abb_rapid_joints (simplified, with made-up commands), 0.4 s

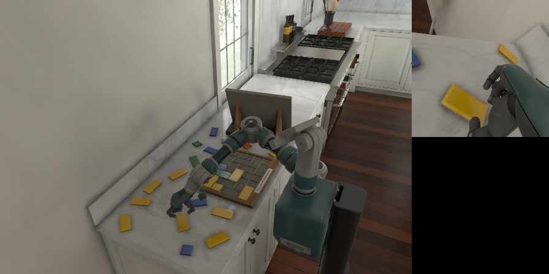R joints 99 27 -110 102 -109 41 -140, 547 66 46, 0 0 -100, 70 71 0, 34, tips 15 13 110, 15 81 111, 6 44 74, -10 40 66, -22 39 60. Torso joints 713. Base. Camera -98 814 1110, 45 -70 -55, -86 -51 -6
MoveAbsJ [99.1,27.2,-110.2,101.5,-109.1,41.4,-139.6], v10, fine, tool0;
g_MoveTo 33.7;
Set_thumb [15.3,13.5,109.8];
Set_index [15.2,80.8,110.7];
Set_middle [6.1,43.5,74.0];
Set_ring [-9.7,40.3,66.0];
Set_little [-21.6,39.1,59.5];
Set_torso [713.0];
Set_base [0.0,0.0,0.0];

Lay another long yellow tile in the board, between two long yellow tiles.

MoveAbsJ [98.2,27.1,-110.4,101.2,-110.5,40.9,-138.9], v20, fine, tool0;
g_MoveTo 33.8;
Set_thumb [15.6,14.3,109.3];
Set_index [15.2,80.7,110.7];
Set_middle [6.1,43.6,73.7];
Set_ring [-9.7,40.2,65.6];
Set_little [-21.4,39.2,59.6];
Set_base [-0.1,-0.2,0.0];
